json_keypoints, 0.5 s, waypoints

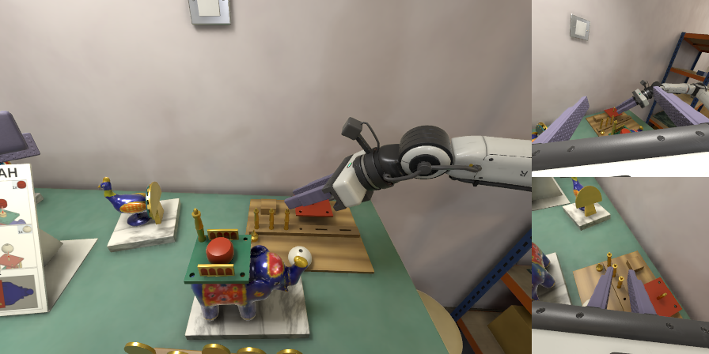R 522 -186 136, 55 50 -67, 68 -74 0, 29. L 379 143 380, 51 -86 -7, -78 -49 38, 128. Base. Camera 156 -22 463, 80 -21 -56, -25 -97 0
{"right": {"points": [456.2, -245.7, 216.2, 505.8, -167.5, 136.0, 538.8, -203.6, 136.1]}, "left": {"points": [317.7, 246.3, 388.2, 320.6, 106.7, 407.7, 436.6, 179.8, 352.0]}, "base": [0.0, 0.0, 0.000]}

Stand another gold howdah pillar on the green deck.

{"right": {"points": [465.1, -246.9, 189.6, 514.4, -168.7, 109.3, 547.5, -204.7, 109.5]}, "left": {"points": [317.7, 246.3, 388.1, 320.7, 106.7, 407.6, 436.7, 179.8, 351.9]}, "base": [-0.1, 0.0, 0.000]}
